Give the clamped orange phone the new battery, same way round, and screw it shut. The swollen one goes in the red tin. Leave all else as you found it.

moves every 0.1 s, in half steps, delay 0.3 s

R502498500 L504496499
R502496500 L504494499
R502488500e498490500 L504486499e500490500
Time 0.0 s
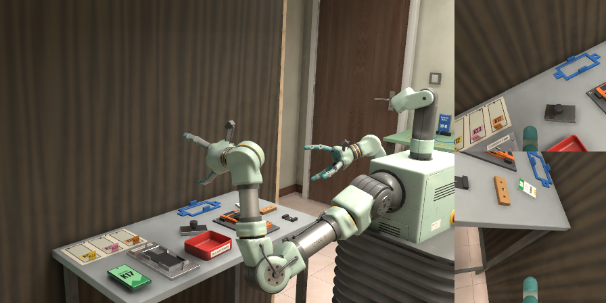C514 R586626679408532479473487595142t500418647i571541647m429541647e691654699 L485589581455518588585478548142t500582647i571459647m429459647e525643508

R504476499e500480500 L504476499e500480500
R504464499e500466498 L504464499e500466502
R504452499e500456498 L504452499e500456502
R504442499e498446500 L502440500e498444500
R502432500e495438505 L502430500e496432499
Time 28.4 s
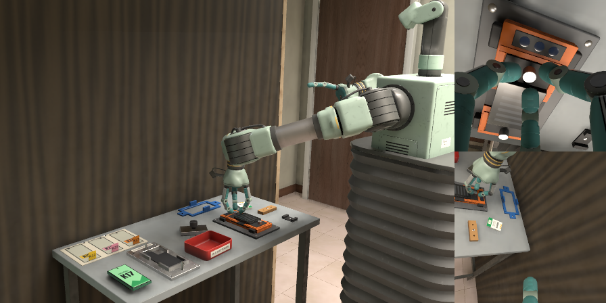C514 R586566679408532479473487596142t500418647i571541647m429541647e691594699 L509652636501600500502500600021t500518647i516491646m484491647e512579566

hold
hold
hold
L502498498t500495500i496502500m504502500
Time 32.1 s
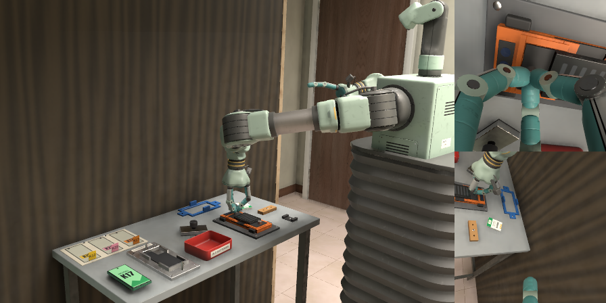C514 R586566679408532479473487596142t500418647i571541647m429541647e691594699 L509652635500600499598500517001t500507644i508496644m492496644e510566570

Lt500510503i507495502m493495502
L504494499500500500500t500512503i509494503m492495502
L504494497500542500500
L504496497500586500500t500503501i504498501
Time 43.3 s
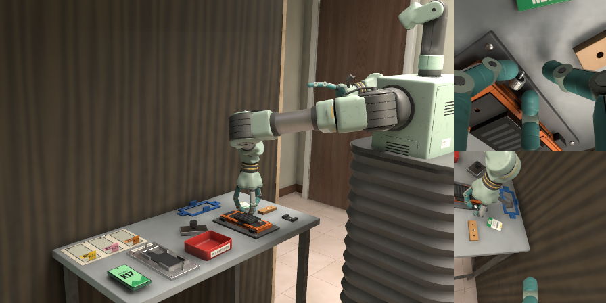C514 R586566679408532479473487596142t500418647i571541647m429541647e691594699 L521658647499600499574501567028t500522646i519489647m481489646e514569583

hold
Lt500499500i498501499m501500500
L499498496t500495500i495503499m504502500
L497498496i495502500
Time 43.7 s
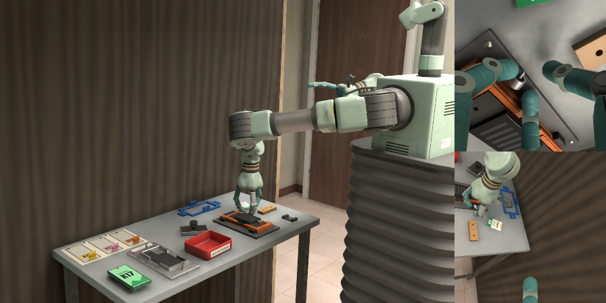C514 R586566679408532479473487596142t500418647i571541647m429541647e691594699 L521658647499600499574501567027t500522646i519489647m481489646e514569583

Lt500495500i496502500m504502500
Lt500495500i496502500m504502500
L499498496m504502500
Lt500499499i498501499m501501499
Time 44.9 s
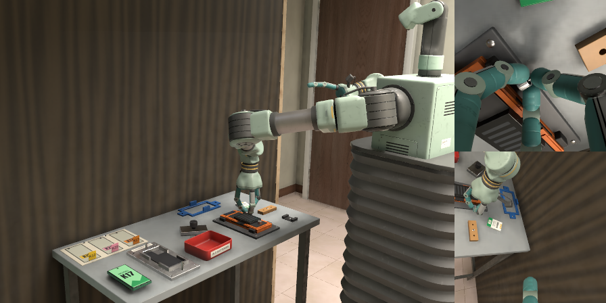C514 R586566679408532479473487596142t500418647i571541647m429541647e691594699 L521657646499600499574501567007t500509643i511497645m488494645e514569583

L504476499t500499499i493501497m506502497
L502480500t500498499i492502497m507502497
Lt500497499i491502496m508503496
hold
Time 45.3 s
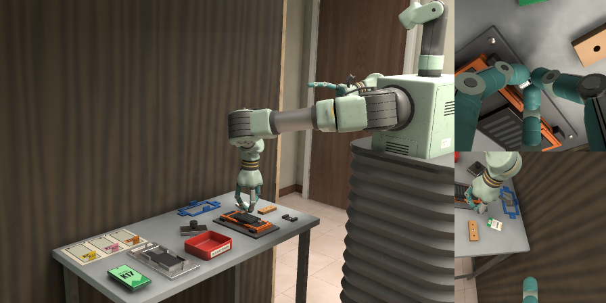C514 R586566679408532479473487596142t500418647i571541647m429541647e691594699 L521655647499600499574501567006t500509644i511497645m489495645e513567583

hold
hold
L519494495502504498500
L541490492505508495500
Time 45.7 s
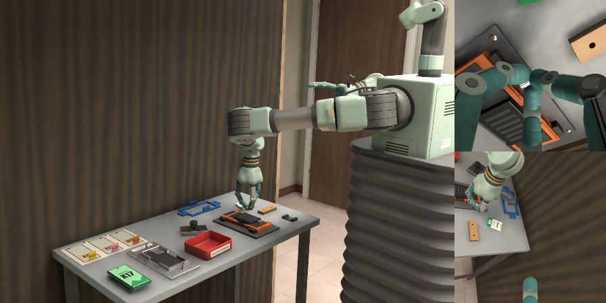C514 R586566679408532479473487596142t500418647i571541647m429541647e691594699 L521653647499600499574501567004t500507643i510497645m489496645e513566583

L569490490507512491500
L587496487508516489500
L595504486510520486500
L593512484512520484500
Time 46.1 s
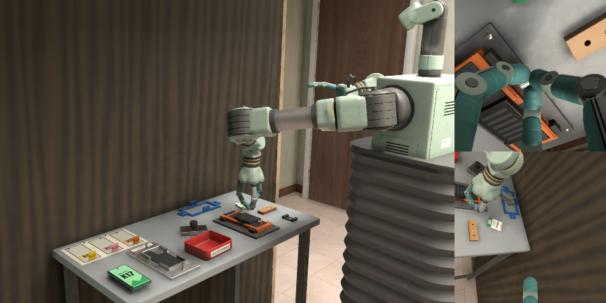C514 R586566679408532479473487596142t500418647i571541647m429541647e691594699 L524652646501600501576499565004t500507643i510497645m489496645e513566581

L575518487510518486500
L555524490508514489500
L533524493
L517520495
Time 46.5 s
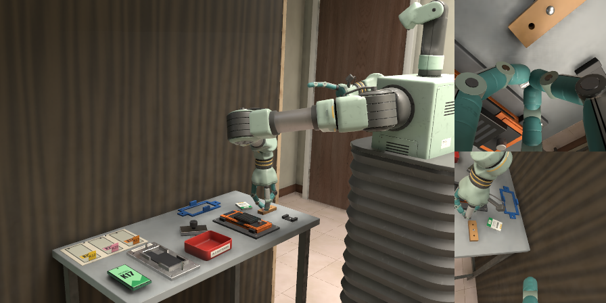C514 R586566679408532479473487595142t500418647i571541647m429541647e691594699 L539653645509599506582490557004t500507643i510497645m489496645e513569579

L508516499
L502512500
L502510498
L502506498
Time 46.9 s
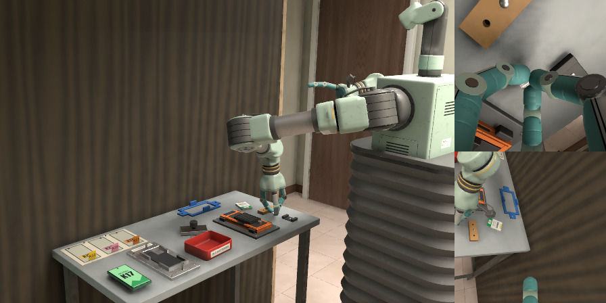C514 R586566679408532479473487596142t500418647i571541647m429541647e691594699 L544657644513599508584485553004t500507643i510497645m489496645e513572578

Lt500503501i495499498m505500498
Lt500510502i503495500m498496500
L500498498t500514504i508492502m493493502
Li509492502m492493502
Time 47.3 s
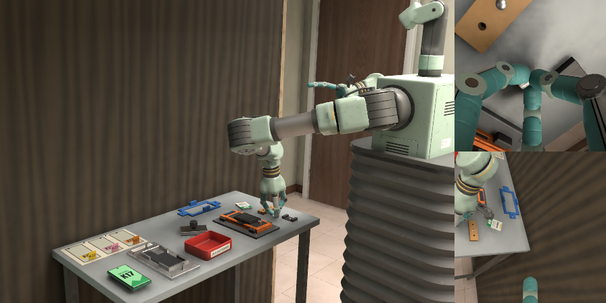C514 R586566679408532479473487596142t500418647i571541647m429541647e691594699 L545659644513599508584485553004t500507643i510497645m489496645e514573579

Li507494502m493495502
Li503498501m497498501
Lt500501500
hold
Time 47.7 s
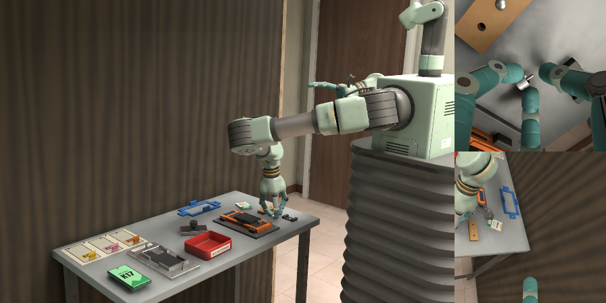C514 R586566679408532479473487596142t500418647i571541647m429541647e691594699 L545659644513599508584485553021t500519646i516491646m484491646e514573579

L502496498
L502496498502500498500
L502494498506500489500
L499494496515500478500
L497494494520500469500
L495496493523500466500
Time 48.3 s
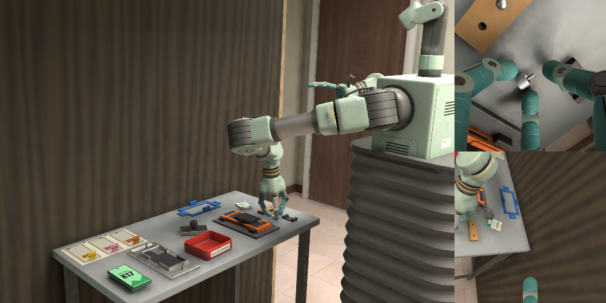C514 R586566679408532479473487596142t500418647i571541647m429541647e691594699 L545659644513599508584484553028t500522647i519489647m481489647e513573578

L495494495523500464500
L495496495523500464500
L495496497523500464500
L495496497525500464500
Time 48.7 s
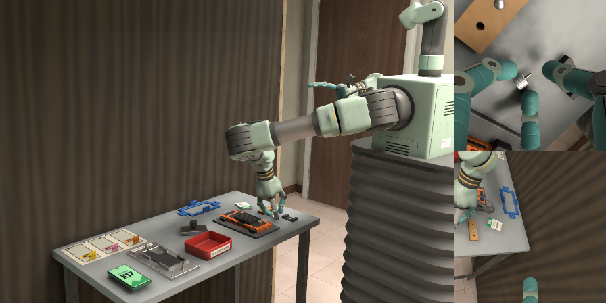C514 R586566679408532479473487595142t500418647i571541647m429541647e691594699 L545658644529594518580466550028t500522647i519489647m481489647e512576571

L497496496525500464500
L495498497525500464500
L497498494523500464500
L495498495523500466500
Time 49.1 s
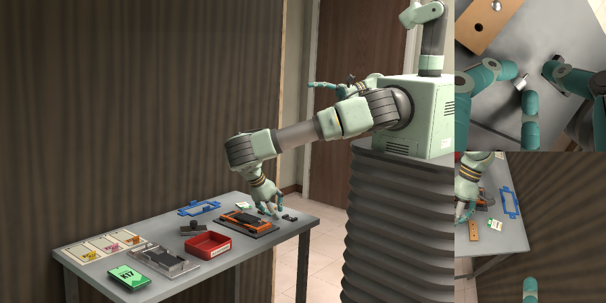C514 R586566679408532479473487596142t500418647i571541647m429541647e691594699 L544658643549582530569443543028t500522647i519489647m481489647e513582560

L497498496516500475500
hold
hold
L504498499502500498500
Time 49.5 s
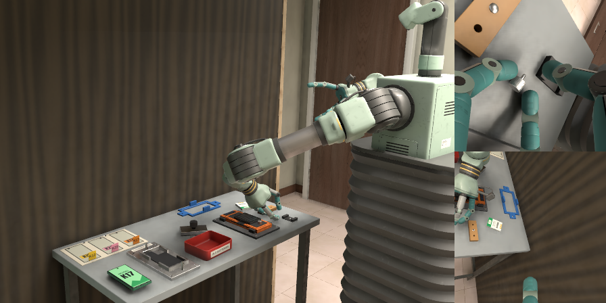C514 R586566679408532479473487595142t500418647i571541647m429541647e691594699 L544658643563567539557426536028t500522647i519489647m481489647e515589556

L504496499
hold
hold
L495500497502494498500
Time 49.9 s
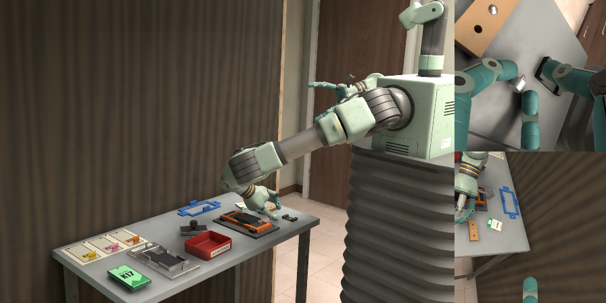C514 R586566679408532479473487596142t500418647i571541647m429541647e691594699 L544658643565565540555424534028t500522647i519489647m481489647e516590556

L491502493503490495500t500495500i496502500m504503500
L491504493503490495500t500494500i495503500m505503500
L495504495t500494500m505503500
Lt500498499i498501499m502501499
L502500500t500495498i494503497m506504497
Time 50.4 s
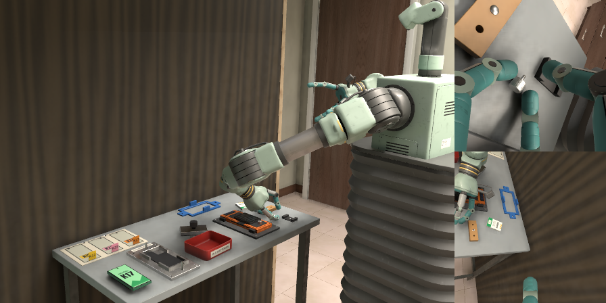C514 R586566679408532479473487595142t500418647i571541647m429541647e691594699 L543658643564563543553422535024t500519647i518490647m482490647e516591554

L502500500t500498500i497502500m502501500
Lt500497499i496502498m504502498
L502500498t500498499i496502498m505502498
Lt500501501i500500501m501499501
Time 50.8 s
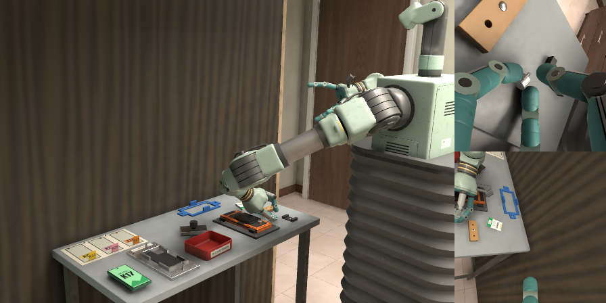C514 R586566679408532479473487595142t500418647i571541647m429541647e691594699 L543659643564562544551422535015t500515646i514492646m486492646e517591554

Lt500502501
Li500499501
hold
Li499498500m501498500
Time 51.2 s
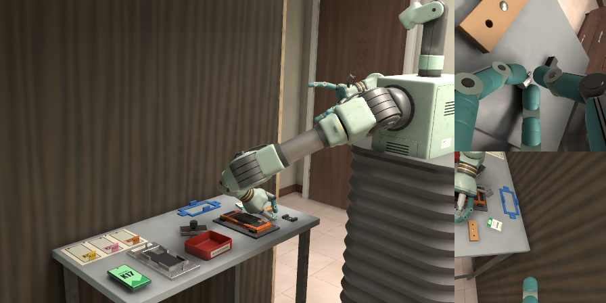C514 R586566679408532479473487596142t500418647i571541647m429541647e691594699 L543659643564562545551422535010t500512645i512494646m488494646e517592554

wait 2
L502500500t500498500i497500499m504501499
Lt500496498i494502497m507503497
L502502500
hold
Li494501498
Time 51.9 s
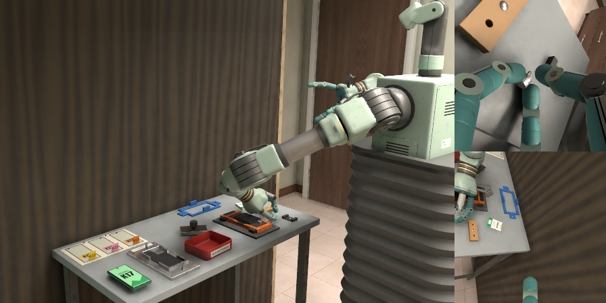C514 R586566679408532479473487595142t500418647i571541647m429541647e691594699 L543659643564562545551422535011t500513646i513494646m488494647e517592554

hold
hold
L504494499
L504492499
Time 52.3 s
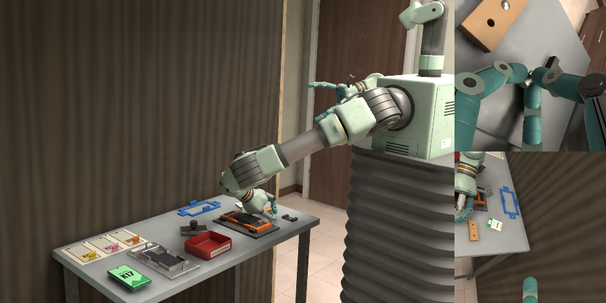C514 R586566679408532479473487595142t500418647i571541647m429541647e691594699 L542659643564562544551422536007t500510645i512496646m488497646e517592554

L504488499
L502482498
L502478498
L502474498
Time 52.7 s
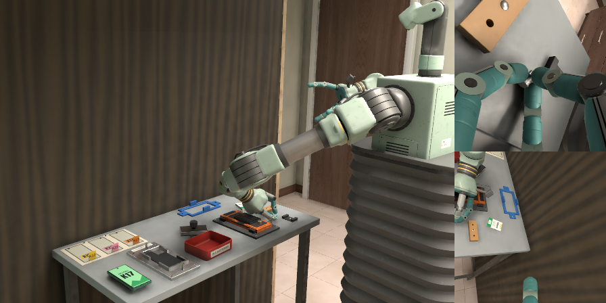C514 R586566679408532479473487595142t500418647i571541647m429541647e691594699 L543659643564562544551422535007t500510644i511496646m489497646e517592554

L502472500
L502478500
hold
hold
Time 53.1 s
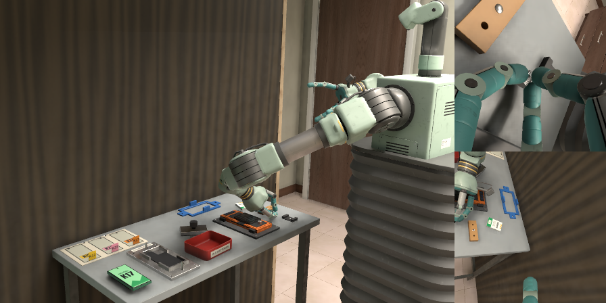C514 R586566679408532479473487595142t500418647i571541647m429541647e691594699 L543656643564562545551422536006t500510644i511495646m489496646e516590553

hold
hold
L502492500503504508500
L503488504507508519500
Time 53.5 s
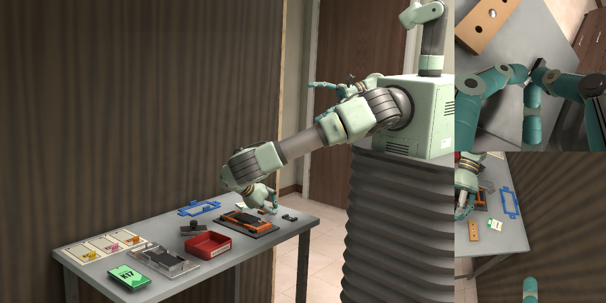C514 R586566679408532479473487596142t500418647i571541647m429541647e691594699 L543654643564562544551422536006t500510644i511495646m489496646e515589552

L505484507511514533500e489474508
L506484511515520544500
L507484517516524552500
L507484521514528554500
L508484527513530557500
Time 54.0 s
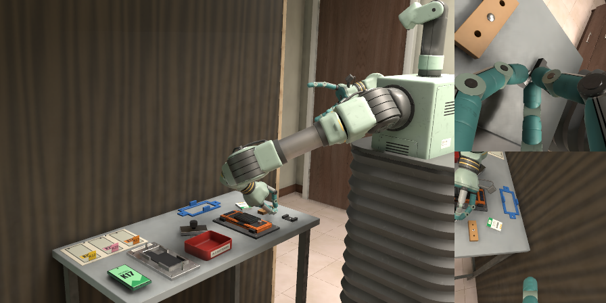C514 R586566679408532479473487595142t500418647i571541647m429541647e691594699 L543653643561566544559425531006t500510644i511495646m489496646e515587552

L508486529510532555500
L509488533508532555500
L507490535506534554500
L508490537504534554500
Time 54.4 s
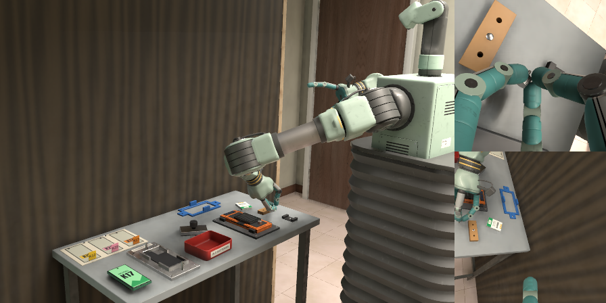C514 R586566679408532479473487595142t500418647i571541647m429541647e691594699 L543651647544580542584447514006t500510644i511495646m489496646e512581557

L508492537502536554500
L508494537500538553500
L508500537496538553500
L507502533494538552500
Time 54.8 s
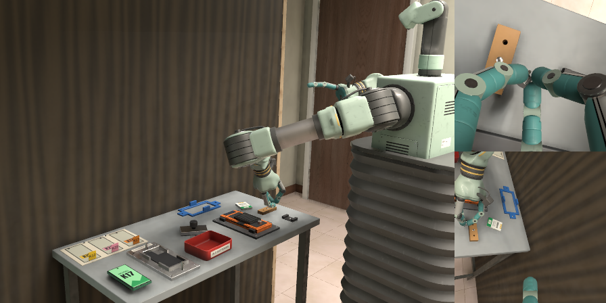C514 R586566679408532479473487596142t500418647i571541647m429541647e691594699 L543651652529588538595470497006t500510644i511495646m489496646e512579563

L508504529492538552500
L508506525489538550500
L507508521485540549500
L506510515483540549500
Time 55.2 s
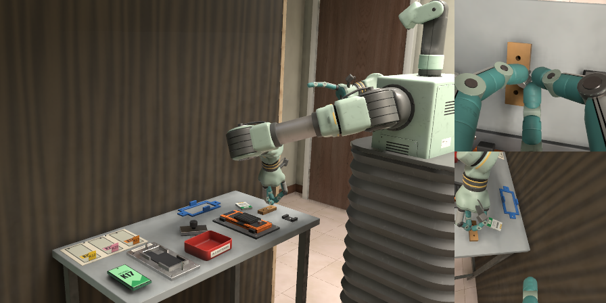C514 R586566679408532479473487596142t500418647i571541647m429541647e691594699 L544651659507594533597502474006t500510644i511495646m489496646e514576578

L506510511481538547500
L505510505482534539500
L503510504484526531500
L502506500491516520500
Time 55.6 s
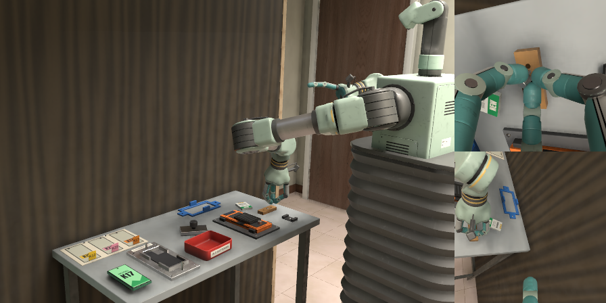C514 R586566679408532479473487596142t500418647i571541647m429541647e691594699 L544652662490596527587521456006t500510644i511495646m489496646e517575587

L502502498
hold
hold
hold
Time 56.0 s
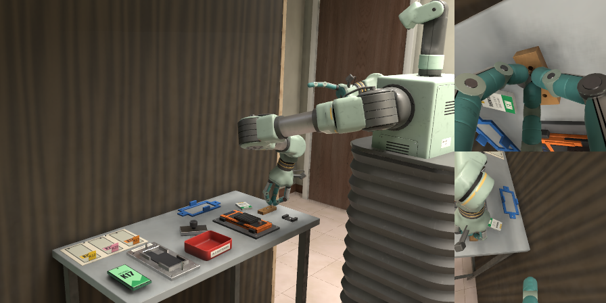C514 R586566680408532479473487596142t500418647i571541647m429541647e691594699 L544654663476595521574532440006t500510644i511495646m489496646e521574596

L504498499
L506500501
L504502499
L500502498
L499502496
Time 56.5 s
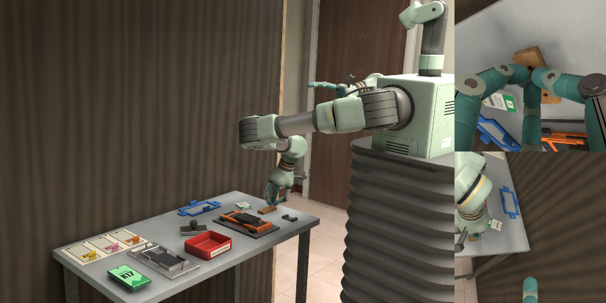C514 R586566679408532479473487596142t500418647i571541647m429541647e691594699 L544654663474594521572533439006t500510644i511495646m489496646e522574596

L499502496
L501504496
hold
L502502498
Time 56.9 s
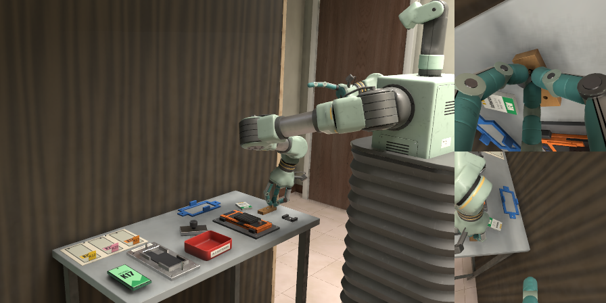C514 R586566679408532479473487596142t500418647i571541647m429541647e691594699 L545655663474594521572533439006t500510644i511495646m489496646e522575596

L504502497
L503502495
Li496501498
L503498495t500503501i498499499m502499499
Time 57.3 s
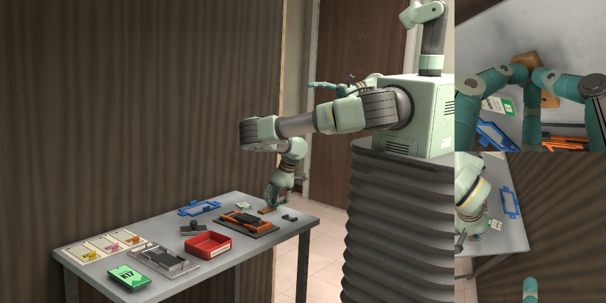C514 R586566679408532479473487596142t500418647i571541647m429541647e691594699 L545656663474594521572533439006t500510644i511495646m489496646e522576596

Lt500507502i503496500m496496500
Lt500510502i507494501m493494501
Lm492494501
hold
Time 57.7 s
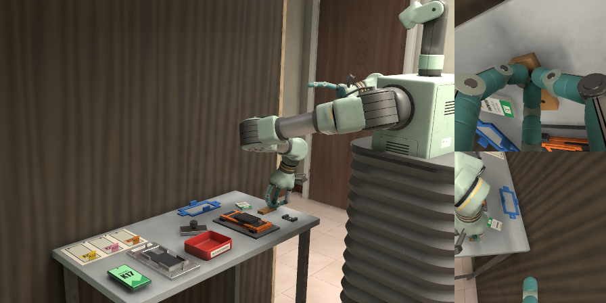C514 R586566679408532479473487596142t500418647i571541647m429541647e691594699 L545657662474594521572533439006t500511645i511495646m490496646e522576596

Lt500502500
hold
hold
hold
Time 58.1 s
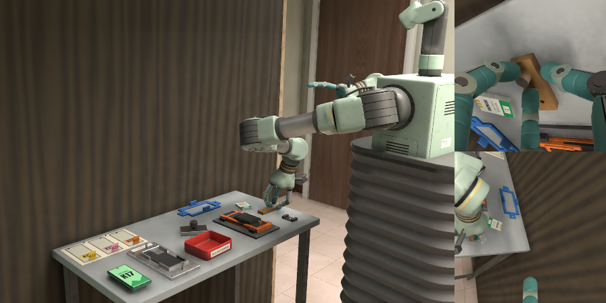C514 R586566679408532479473487596142t500418647i571541647m429541647e691594699 L545657662474594521572533439024t500520647i517490647m483490646e522576596

L500494498
L500488498
L499482496
L501476496
L501472496
L502468498
L500468498
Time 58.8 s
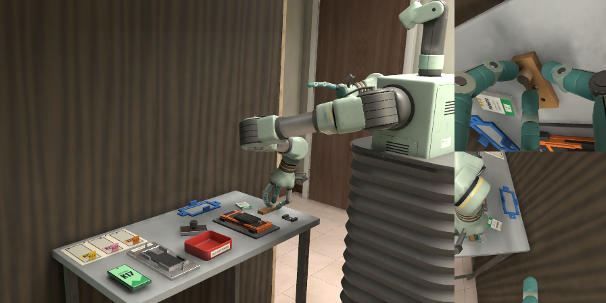C514 R586566679408532479473487596142t500418647i571541647m429541647e691594699 L545655662474594521572533439026t500521646i518489647m482489647e522575596

L500474498
hold
hold
hold
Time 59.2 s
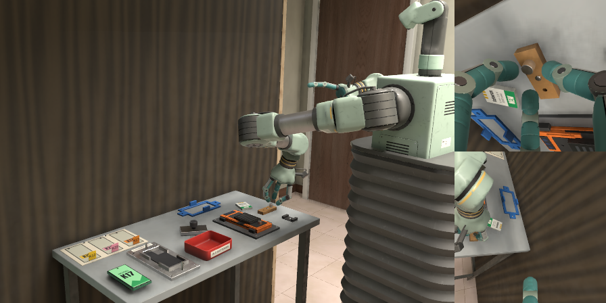C514 R586566679408532479473487596142t500418647i571541647m429541647e691594699 L545651662474594521572533439026t500521646i518489647m482489647e521572596

hold
L499490492492522503500t500498499i497502499m503502499
L496482486485548506500t500496499i494504498m506503498
L492476477475584512500t500499500i498502499m502501499
L489474469468612515500t500497499i496503498m504502498
